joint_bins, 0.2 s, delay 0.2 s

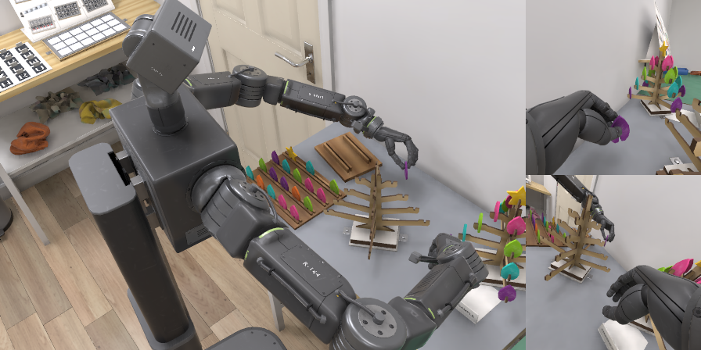R joints 41 81 -62 101 120 -39 -38, 450 -324 142, -10 28 -95, 78 61 10, 14, tips 12 28 104, 18 55 105, 4 55 105, -10 61 102, -23 63 92. L joints 65 21 -89 60 -36 25 148, 610 -41 126, -19 -69 -70, -85 47 -23, 0, tips 12 -35 103, 18 -48 106, 3 -47 105, -10 -61 102, -23 -63 92. Torso joints 844. Base. Camera -121 -842 1139, 28 67 -69, 87 -48 -13

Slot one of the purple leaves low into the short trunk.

128 128 128 128 128 128 129 46 128 128 128 128 128 128 128 128 128 128 128 128 128 128 128 133 110 117 124 126 122 143 0 127 135 131 128 127 128 129 127 130 128 128 128 128 128 128 128 128 128 128
